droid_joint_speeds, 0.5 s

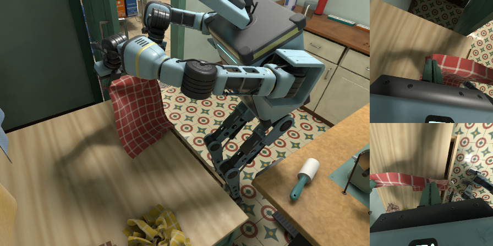R joints 119 44 -74 124 84 -96 137, 460 -154 423, 28 8 -96, -80 -52 -28, 2. L joints 128 3 -92 57 100 -67 -13, 651 -66 427, 24 -38 -89, -91 -41 -7, 2. Torso joints 388. Base. Camera 660 801 974, -28 -68 -68, -94 34 4

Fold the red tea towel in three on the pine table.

[-0.05, 0.17, -0.01, -0.02, -0.06, 0.00, -0.21, 1.00, -0.07, -0.27, 0.03, -0.35, -0.05, 0.06, -0.11, 1.00, 0.000, 0.000, 0.000, 0.000]
